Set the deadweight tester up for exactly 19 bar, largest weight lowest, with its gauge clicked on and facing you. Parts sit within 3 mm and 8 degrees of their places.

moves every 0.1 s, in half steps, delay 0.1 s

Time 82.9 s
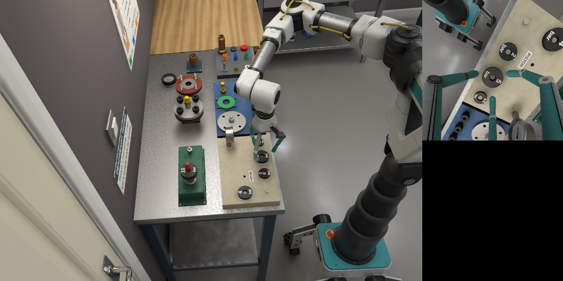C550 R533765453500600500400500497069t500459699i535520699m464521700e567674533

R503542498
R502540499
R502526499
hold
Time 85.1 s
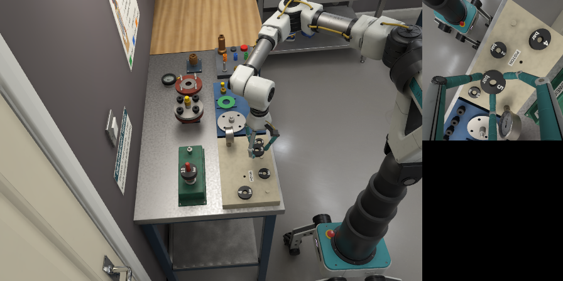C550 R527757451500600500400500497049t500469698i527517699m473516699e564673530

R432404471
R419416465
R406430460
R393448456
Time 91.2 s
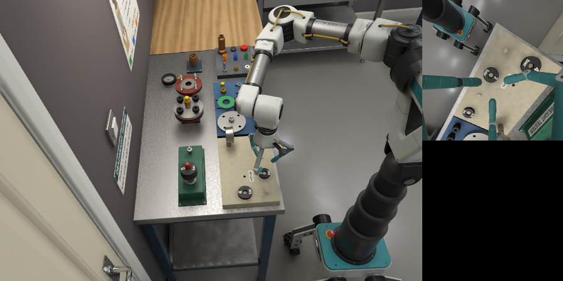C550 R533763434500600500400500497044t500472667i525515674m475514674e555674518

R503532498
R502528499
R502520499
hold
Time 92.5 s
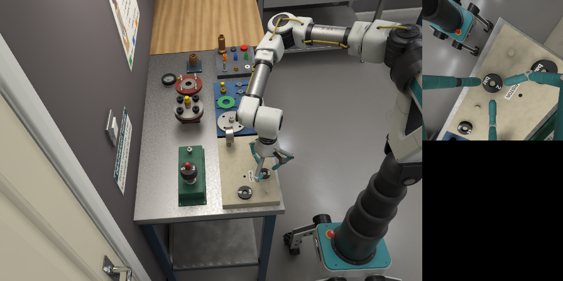C550 R534775434500600500400500497048t500469668i526515668m474515668e555680517

R502536499
R503524498
hold
R502502499
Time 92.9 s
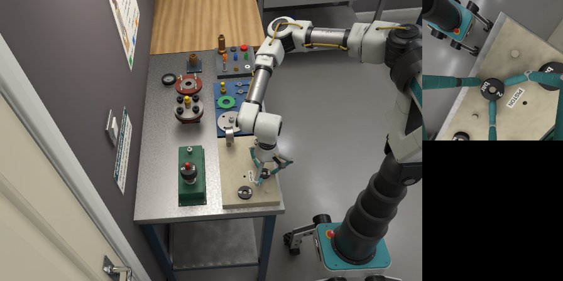C550 R534781434500600500400500496048t500470667i526516668m474515668e555684516

hold
hold
R502498499t500505501i496497500m504497500
hold
Rt500505500i496497500m504497500
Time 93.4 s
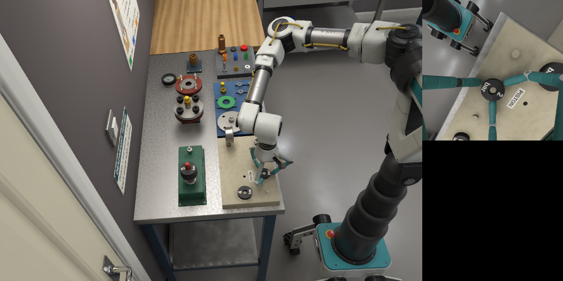C550 R535781434500600500400500496043t500472668i524514668m476514668e555684516

R499498498t500505500i500500499m499501500
Rt500502499i497498499m503499498
Rt500506497i492496496m508496496
Rt500508495i488493494m512492494
R502494499t500506497i491495496m509494496
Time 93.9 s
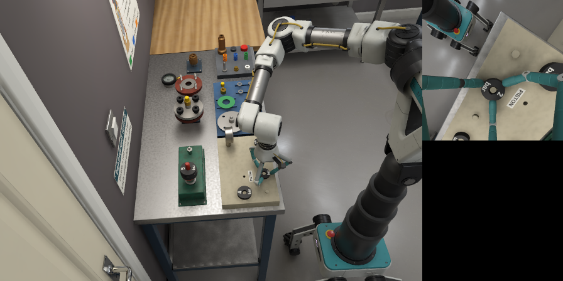C550 R534781434500600500400500497040t500475667i523513667m476514667e555684516

R495474496
R485448496
R472420494
R465404494t500507497m510494496
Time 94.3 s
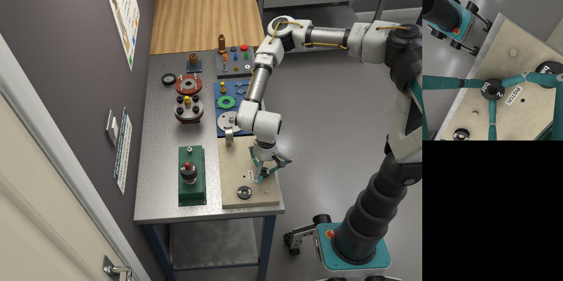C550 R533778434500600500400500496038t500475667i522513667m477513667e555682516

R458394494t500508496i491495496m511494495
R452396493t500509496i489494495m512493494e488448493
R441402491m513493494e486448490
R428412490
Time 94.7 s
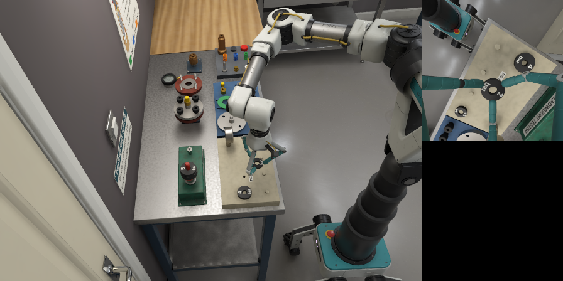C550 R526761433500600500400500497038t500476666i522513667m477514667e553674516

R411426489m512492494
R397438487
R387456486
R382472485
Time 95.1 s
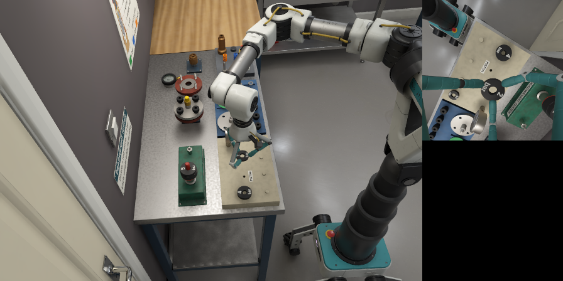C550 R511748432500600500400500497038t500476666i522513667m477513667e549667511

R380486486
R380494486
R383498487
R390500487
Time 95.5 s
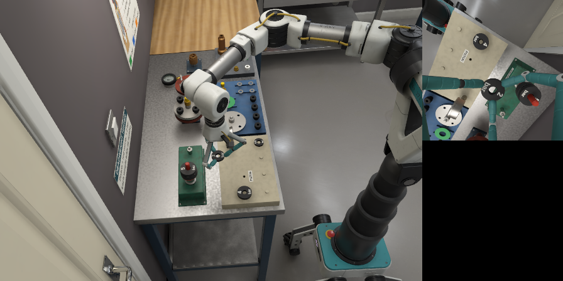C550 R491745429501600500400501497038t500476666i522513667m477513667e544667500

R407500490
R424502491
R440504492
R452506493
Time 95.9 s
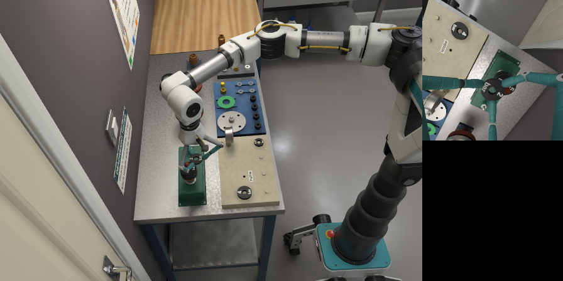C550 R473745428501600500400501497038t500476666i522513667m477513667e540667486

R469502494
R486500497
hold
hold
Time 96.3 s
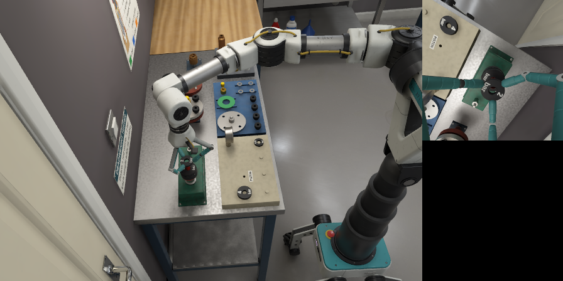C550 R466746427501600500400501496038t500476666i522513667m477513667e538668480

hold
hold
R504502495
R506508494i488495495
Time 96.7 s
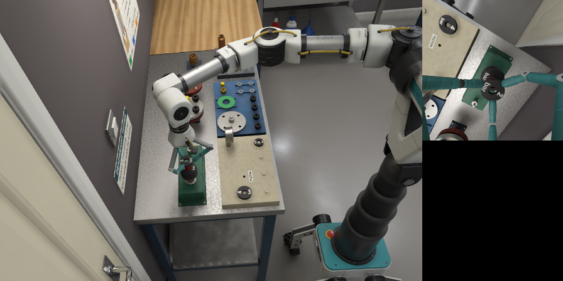C550 R466747427500600500400500497038t500476666i522513667m477513667e538668480

R506514494
R505516497
R503522498
R502528499
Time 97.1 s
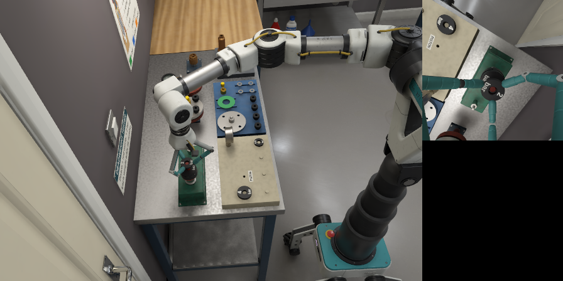C550 R467749426500600500400500497038t500476666i521514667m477513667e538669480

R502532499
R502528499
R503518498
hold
